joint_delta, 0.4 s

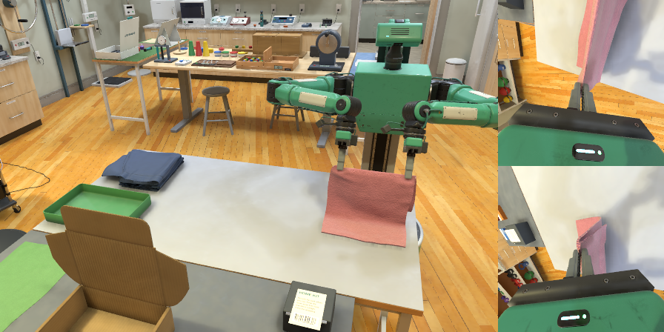R joints 102 32 -92 88 -102 81 -32, 727 -150 208, 43 -1 -90, -90 2 -43, 5. L joints 97 22 -85 83 73 -86 -31, 732 70 208, 44 -1 -90, -90 2 -44, 4. Torso joints 529. Base. Camera 1943 -71 854, -83 -28 -47, -30 95 -3

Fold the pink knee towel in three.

R500501500501498500501495 L500501499502499500501496
